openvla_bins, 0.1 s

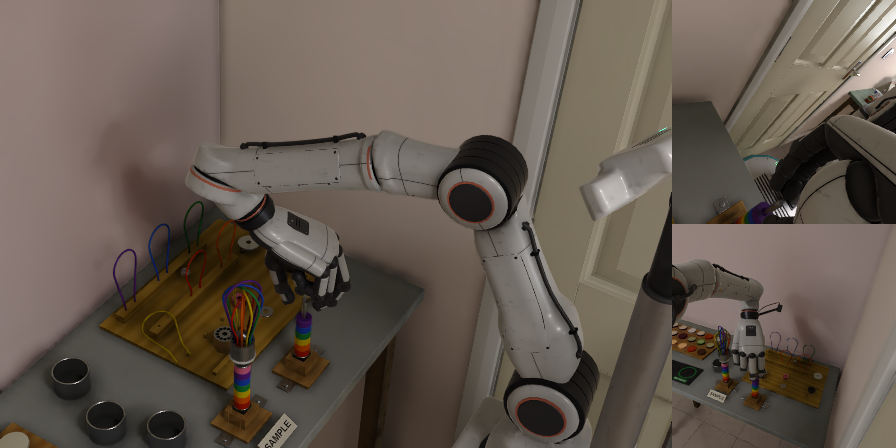R -53 116 1807, -5 78 63, 100 4 3, 28, tips 21 42 177, 34 91 178, 9 91 178, -14 57 94, -31 56 84. Base. Camera 1395, 6 -78 -63

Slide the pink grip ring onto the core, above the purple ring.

127 119 125 129 125 126 52 128 128 128 128 128 128 128 128 128 128 128 128 128 128 128 128 128 128
